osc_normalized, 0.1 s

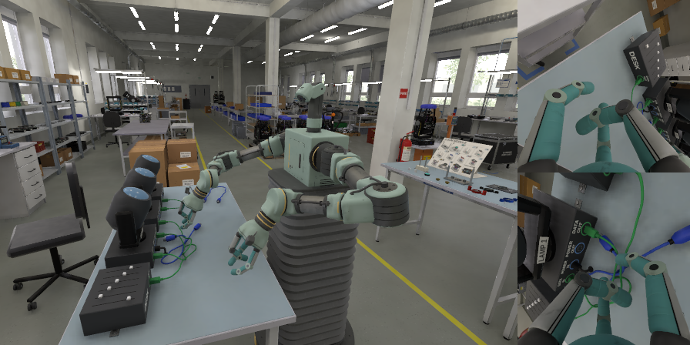R 613 -68 949, 55 -8 -83, -82 11 -56, 41, tips 0 29 102, 24 14 147, -25 14 146. L 474 383 1019, 64 0 -76, 76 0 64, 36, tips 0 -28 102, 22 -12 147, -21 -13 147. Base. Camera 588 1050 1505, -27 -92 -29, -96 28 1

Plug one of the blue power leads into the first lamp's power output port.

[0.062, 0.013, -0.023, 0.008, 0.024, -0.029, 0.43, 0.000, 0.000, 0.000, 0.000, 0.000, 0.000, 0.000, 0.000, 0.000, 0.000, 0.000, 0.000, 0.000, 0.000, 0.000, 0.49, 0.000, 0.000, 0.000, 0.000, 0.000, 0.000, 0.000, 0.000, 0.000, 0.000, 0.000, 0.000]
